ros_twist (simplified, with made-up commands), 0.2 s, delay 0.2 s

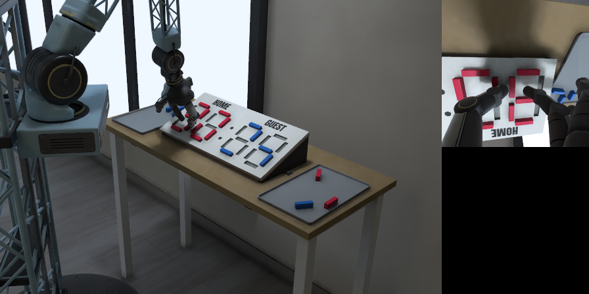R 427 393 82, 21 32 -92, -61 78 13, 29, tips 0 -26 176, 30 118 162, 0 26 178, -30 118 162. Base. Camera 331 -1405 822, 11 90 -43, 99 -12 1

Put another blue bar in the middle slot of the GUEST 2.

twist: {linear: {x: -0.012, y: 0.129, z: 0.069}, angular: {x: -0.12, y: 0.09, z: 0.02}}
gripper: {position: 0.033}
thumb: {thumb_x: 0.000, thumb_y: 0.000, thumb_z: 0.000}
index: {index_x: 0.000, index_y: 0.000, index_z: 0.000}
middle: {middle_x: 0.000, middle_y: 0.000, middle_z: 0.000}
ring: {ring_x: 0.000, ring_y: 0.002, ring_z: -0.006}
cmd_vel: {linear: {x: 0.000, y: 0.000}, angular: {z: 0.00}}
